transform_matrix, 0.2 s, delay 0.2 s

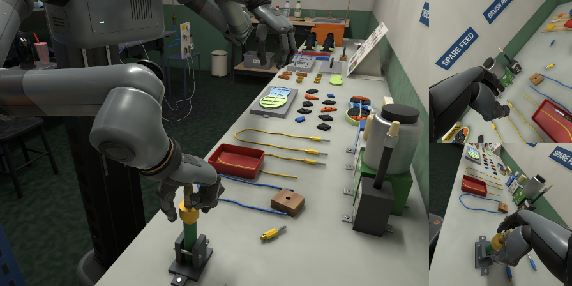R 564 -227 133, -11 1 -99, 26 96 -2, 43, tips 16 17 123, 26 77 124, 6 77 124, -13 40 67. L 470 185 304, 0 0 -100, -100 0 0, 34, tips 17 -22 123, 26 -72 124, 6 -72 124, -13 -40 67. Base. Camera 881 -530 487, -57 68 -46, 76 65 0
right matrix: -0.958 0.265 -0.106 0.564 0.266 0.964 0.006 -0.227 0.104 -0.022 -0.994 0.133; gripper: 0.043; thumb: 0.016 0.017 0.123; index: 0.026 0.077 0.124; middle: 0.006 0.077 0.124; ring: -0.013 0.040 0.067
left matrix: 0.000 -1.000 0.003 0.470 -1.000 0.000 -0.002 0.185 0.002 -0.003 -1.000 0.304; gripper: 0.034; thumb: 0.017 -0.022 0.123; index: 0.026 -0.072 0.124; middle: 0.006 -0.072 0.124; ring: -0.013 -0.040 0.067
base: 0.000 0.000 0.000

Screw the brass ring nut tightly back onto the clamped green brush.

right matrix: -0.802 -0.597 -0.039 0.565 -0.597 0.802 -0.008 -0.225 0.036 0.017 -0.999 0.135; gripper: 0.044; index: 0.027 0.077 0.124; ring: -0.013 0.040 0.066
left matrix: 0.000 -1.000 0.003 0.470 -1.000 0.000 -0.003 0.185 0.003 -0.003 -1.000 0.304; thumb: 0.017 -0.022 0.124
